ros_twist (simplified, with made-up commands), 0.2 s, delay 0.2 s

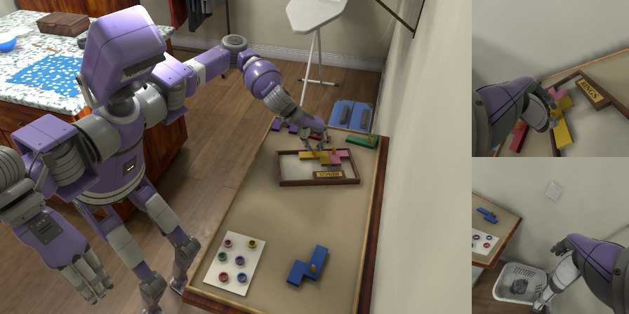R 378 -339 298, 0 0 -100, 100 0 0, 96, tips 15 -12 123, 21 106 124, 4 106 125, -13 107 122. L 456 441 63, 13 2 -99, -77 -63 -11, 16, tips 15 -30 124, 25 -60 125, 6 -62 125, -10 -42 58. Base. Camera 818 -436 854, -47 58 -67, 81 59 -5

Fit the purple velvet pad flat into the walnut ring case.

right_twist: {linear: {x: 0.000, y: 0.000, z: 0.000}, angular: {x: 0.00, y: 0.00, z: 0.00}}
right_gripper: {position: 0.096}
right_thumb: {thumb_x: 0.000, thumb_y: 0.000, thumb_z: 0.000}
right_index: {index_x: 0.000, index_y: 0.000, index_z: 0.000}
right_middle: {middle_x: 0.000, middle_y: 0.000, middle_z: 0.000}
right_ring: {ring_x: 0.000, ring_y: 0.000, ring_z: 0.000}
left_twist: {linear: {x: -0.138, y: 0.093, z: 0.048}, angular: {x: 0.08, y: 0.16, z: -0.84}}
left_gripper: {position: 0.020}
left_thumb: {thumb_x: 0.000, thumb_y: 0.000, thumb_z: 0.000}
left_index: {index_x: 0.000, index_y: 0.000, index_z: 0.000}
left_middle: {middle_x: 0.000, middle_y: 0.000, middle_z: 0.000}
left_ring: {ring_x: 0.000, ring_y: 0.003, ring_z: 0.012}
cmd_vel: {linear: {x: 0.000, y: 0.000}, angular: {z: 0.00}}
